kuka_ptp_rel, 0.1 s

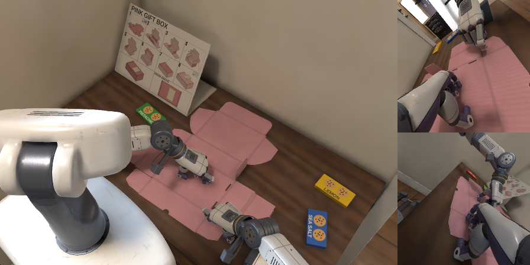R joints 46 38 -89 104 72 -30 -30, 379 1 762, 2 18 -98, 7 98 18, 31, tips 16 15 107, 16 78 108, 6 44 74, -10 40 66, -21 39 60. L joints 17 42 -40 101 62 -56 -34, 456 162 759, 1 0 -100, -43 90 0, 30, tips 16 -15 107, 16 -78 108, 6 -44 74, -10 -40 66, -21 -39 60. Torso joints 724. Base. Camera -14 -301 1866, 45 42 -79, 67 -74 -1

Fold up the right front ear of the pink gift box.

R: PTP_REL {A1 -0.02, A2 -0.50, A3 0.04, A4 -0.25, A5 -0.18, A6 -0.20, A7 0.42}
R: GRIP(30.7)
L: PTP_REL {A1 0.00, A2 0.01, A3 0.01, A4 -0.03, A5 0.06, A6 0.01, A7 -0.06}
L: GRIP(35.4)
